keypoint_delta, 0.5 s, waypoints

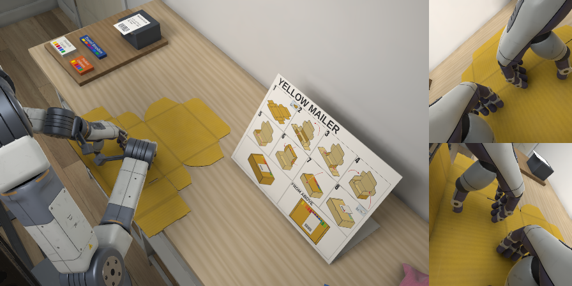R -215 1029 762, 0 100 0, -16 0 99, 53, tips 14 13 125, 21 81 126, 4 81 125, -12 82 122, -27 84 109. L -306 1018 811, 1 100 1, -77 1 -64, 59, tips 16 -12 125, 21 -86 126, 4 -86 126, -12 -87 122, -28 -89 109. Base. Camera 1907, 0 77 64, 100 0 0

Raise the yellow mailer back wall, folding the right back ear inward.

R501515498502497489500501497t498499500i500501500m500501501 L499524502491499492500503499t498506500i500501500m500501500r500500500l500500500 B500500500
